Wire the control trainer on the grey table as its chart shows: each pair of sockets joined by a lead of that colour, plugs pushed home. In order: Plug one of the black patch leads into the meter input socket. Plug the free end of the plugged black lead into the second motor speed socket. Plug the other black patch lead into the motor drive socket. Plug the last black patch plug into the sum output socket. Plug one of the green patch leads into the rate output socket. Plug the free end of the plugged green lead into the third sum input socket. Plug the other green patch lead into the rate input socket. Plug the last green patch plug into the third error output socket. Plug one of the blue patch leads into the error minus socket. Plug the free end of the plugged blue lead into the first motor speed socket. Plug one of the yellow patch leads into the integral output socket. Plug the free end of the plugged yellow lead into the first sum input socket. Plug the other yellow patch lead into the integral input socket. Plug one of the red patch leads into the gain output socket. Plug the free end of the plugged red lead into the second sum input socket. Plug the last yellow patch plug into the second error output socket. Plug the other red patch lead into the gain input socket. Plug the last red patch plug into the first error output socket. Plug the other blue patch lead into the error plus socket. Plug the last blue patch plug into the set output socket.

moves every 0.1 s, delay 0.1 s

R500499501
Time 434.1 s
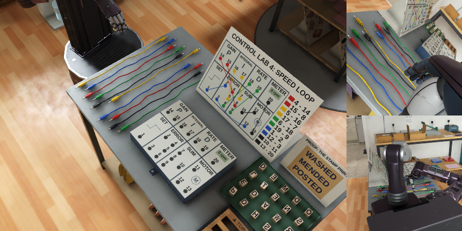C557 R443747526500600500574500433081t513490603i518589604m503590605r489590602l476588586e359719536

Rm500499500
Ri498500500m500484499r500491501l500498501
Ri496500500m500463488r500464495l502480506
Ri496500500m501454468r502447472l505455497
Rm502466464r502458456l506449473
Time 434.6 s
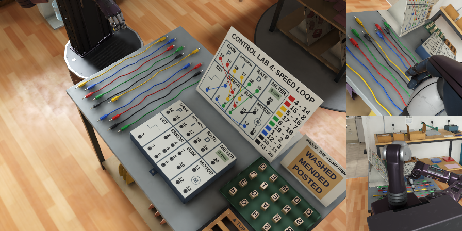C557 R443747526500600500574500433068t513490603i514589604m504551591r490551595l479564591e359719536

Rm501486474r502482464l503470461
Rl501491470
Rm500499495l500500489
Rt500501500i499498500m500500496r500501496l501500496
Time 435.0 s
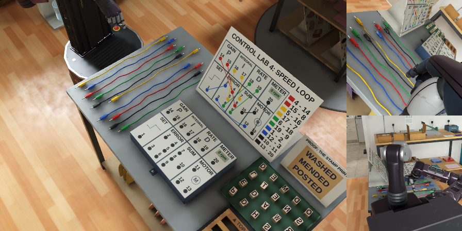C557 R443747526500600500574500433060t513489603i513588604m505537566r491533559l482532553e359719536

R501501501t500511501i499488501
R501502501t500515501i500488501
R500502501t500514501i500490500
Rt500512500i500491499
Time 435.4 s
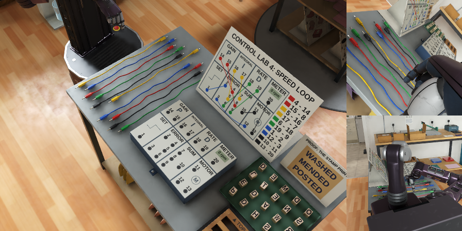C557 R443747526500600500574500433042t513502605i513575606m505537562r492534556l482532551e359719536

Rt500513500i500490500
Rt500512500i500489500
Rt500510500i500489500
Rt500507500i500494500
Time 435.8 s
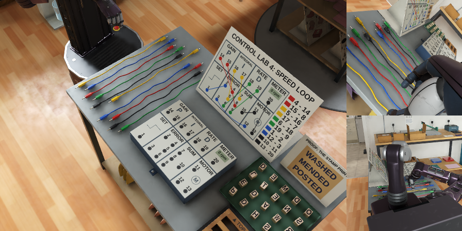C557 R443748526500600500574500433021t513516605i513563606m505537562r492534556l482532551e359719536

Rt500503500i500496500
R501500502t500502499i500495499l500500499e500497500
R501499502t500510497i501487497m500500498r500500498l500500498e500497500
R500499502t500501500i499500500m500500501r500499500l500501500e499498500
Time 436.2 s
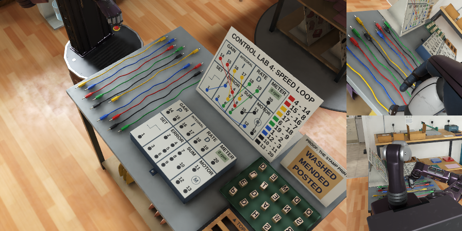C557 R443748526500600500574500433012t513522604i513556605m505537562r492534555l482533550e359719536

Rt500498501m500500501r500500501
Rr500500501l500500501
Ri500502500
R501499501
R501494501e499493500
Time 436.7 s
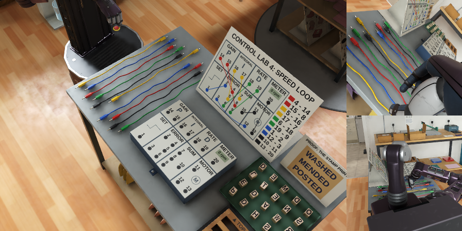C557 R443748526500600500574500433012t513522605i512557605m505537562r492534556l482533550e359719536

R500485501e499485500
R500478501e499481500
R500477501e500480500
R500482501e498481501
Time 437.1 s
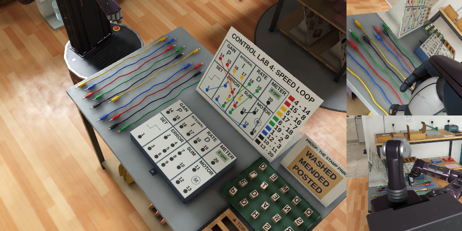C557 R443742526500600500574500433013t513522605i513557605m505537562r492534556l482533550e359714536

R500490501e498488501
Re500496501
hold
hold
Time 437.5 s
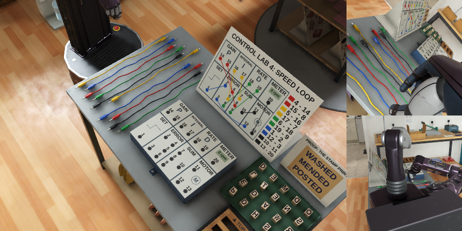C557 R443738526500600500574500433013t513522605i513557605m505537562r492534556l482533550e359709536

hold
hold
hold
B498498503
B496495506
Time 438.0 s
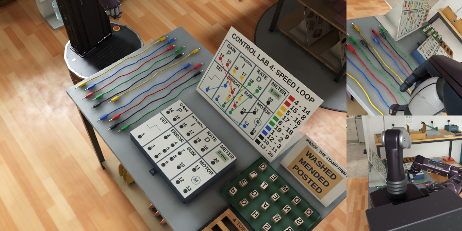C557 R443738526500600500575500433013t513522605i513557605m505537562r492534556l482533550e359709536

B494493510
B492491513
B489488517
B487485521
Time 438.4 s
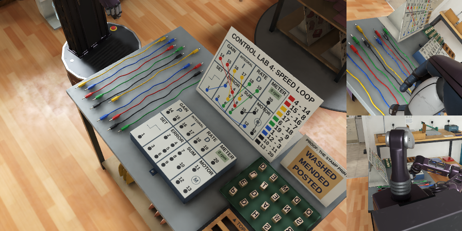C557 R443738527500600500577500436013t513522605i513557605m505537562r492534556l482533550e359709535

B485482524
B483479527
B482477531
B480475535
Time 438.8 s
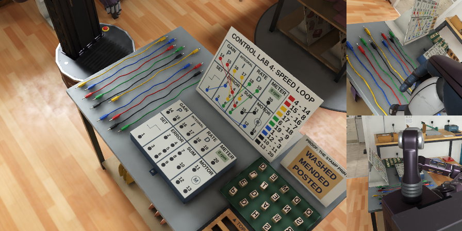C557 R441738530500600500581500442013t513522605i513557605m505537562r492534556l482533550e357709532

B477473537
B475471540
B474468544
B473465547
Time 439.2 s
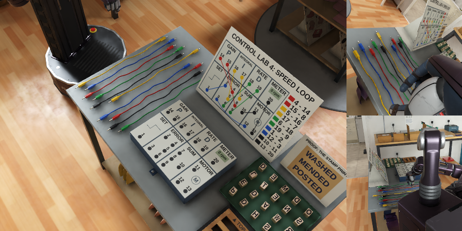C557 R440737534500600500588500452013t513522605i513557605m505537562r492534556l482533550e356709526

B470463550
B469461552
B468459554
B466457558
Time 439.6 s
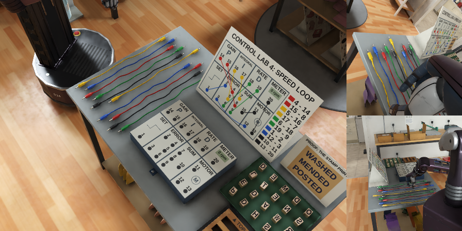C557 R436737540500600500595500468013t513522605i513557605m505537562r492534556l482533550e356709516

B464455560
B464454562
B463452564
B461450566
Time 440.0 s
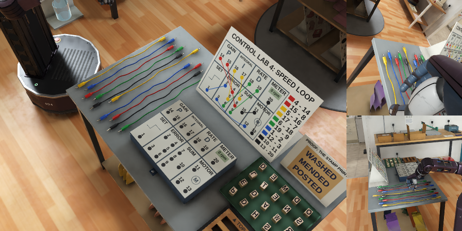C557 R432737544500600500599500484013t513522605i513557605m505537562r492534556l482533550e356709508

R500500501 B460448569
B459447571
B458446572
B457445573
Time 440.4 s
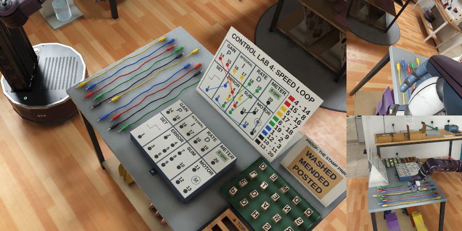C557 R426737549500600500600500506013t513522605i513557605m505537562r492534556l482533550e360709498

B457443575
B456442576
B455441578
B456442577
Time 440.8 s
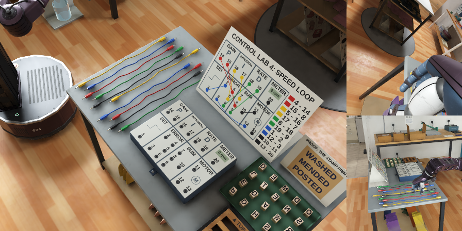C557 R418738552500600500596500529013t513522605i513557605m505537562r492534556l482533550e365709488

B456441578
B455441578
B454440579
B454439580
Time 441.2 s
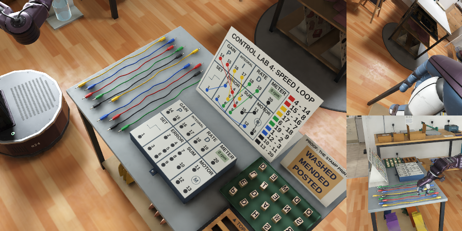C557 R410738554500600500586500551013t513522605i513557605m505537562r492534556l482533550e374709478

B454439580
B455441579
B455440579
B455441578
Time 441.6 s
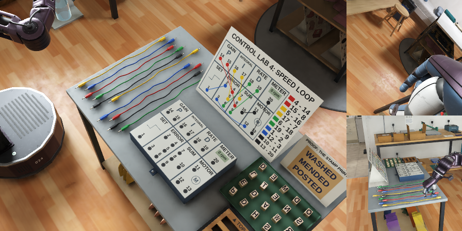C557 R401737553500600500571500570013t513522605i513557605m505537562r492534556l482533550e384709471

B455440579
B456442577
B456442576
B456443575
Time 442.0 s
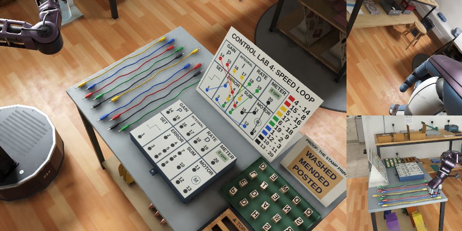C557 R392737550500600500550500587013t513522605i513557605m505537562r492534556l482533550e399709467

B458445573
B458446573
B459447571
B460448569
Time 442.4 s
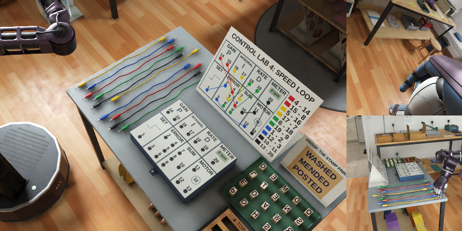C557 R385737547500600500532500595013t513522605i513557605m505537562r492534556l482533550e408709466

B461449567
B462451566
B463453563
B464455560
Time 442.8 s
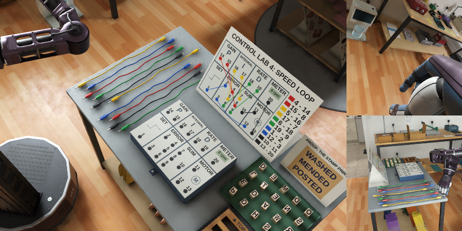C557 R380737541500600500510500600013t513522605i513557605m505537562r492534556l482533550e421709468

B465456559
B468459555
B469460553
B470462551
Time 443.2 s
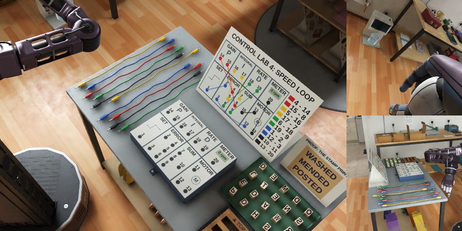C557 R376737536500600500494500600013t513522605i513557605m505537562r492534556l482533550e427709470

B471465548
B473468544
B475469542
B477472539
